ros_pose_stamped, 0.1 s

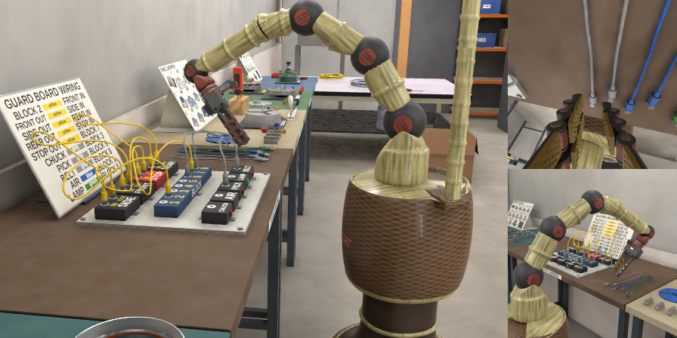R 484 -253 932, -48 43 -76, -36 -89 -28, 24. Base. Camera 851 1497 1322, -22 -94 -27, -97 23 1
pose: {position: {x: 0.4842, y: -0.2533, z: 0.9318}, orientation: {x: -0.930, y: 0.134, z: 0.285, w: 0.190}}
gripper: {position: 0.0236}
base: {forward: 0.0000, left: 0.0000, turn_left: 0.000}

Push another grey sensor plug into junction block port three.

pose: {position: {x: 0.4619, y: -0.2421, z: 0.9230}, orientation: {x: -0.930, y: 0.134, z: 0.286, w: 0.190}}
